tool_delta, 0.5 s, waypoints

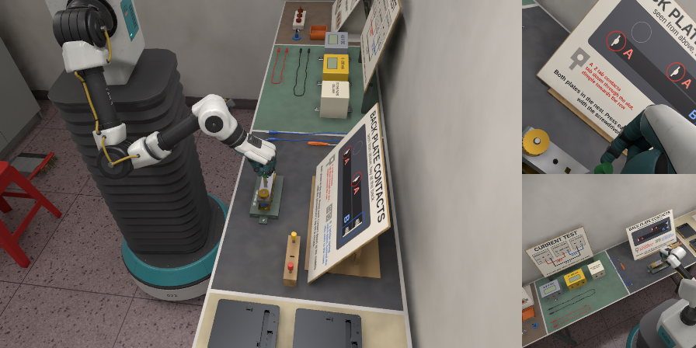R -30 744 745, 4 100 -3, 99 -4 -10, 1, tips 15 36 125, 16 60 126, 7 44 65, -10 42 57, -22 41 52. Base. Camera 877, -4 71 70, 100 5 0

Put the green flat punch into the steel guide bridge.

R502499527502499502499t501508498i501492498m500500500r500500500l501499501 B500500500
